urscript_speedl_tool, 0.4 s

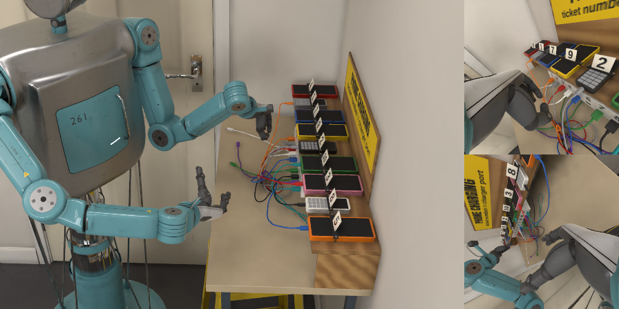R -45 871 1151, 7 -21 98, 58 80 13, 96, tips 15 -12 123, 21 106 124, 4 106 125. L 115 906 1440, 30 95 -7, -26 1 -97, 6, tips 18 -32 106, 18 -62 107, 7 -44 74. Base. Camera 1072, 0 56 83, 100 0 0

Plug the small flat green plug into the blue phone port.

speedl(in_tool([0.000, 0.000, 0.000, 0.00, 0.00, 0.00]), a=5) # right
rq_move(0) # right
set_thumb([0.000, 0.000, 0.000]) # right
set_index([0.000, 0.000, 0.000]) # right
set_middle([0.000, 0.000, 0.000]) # right
speedl(in_tool([-0.036, -0.007, 0.027, -0.32, -0.05, 1.12]), a=5) # left
rq_move(238) # left
set_thumb([0.000, 0.000, 0.000]) # left
set_index([0.000, 0.000, 0.000]) # left
set_middle([0.000, 0.000, 0.000]) # left
set_base([0.000, 0.000, 0.000])
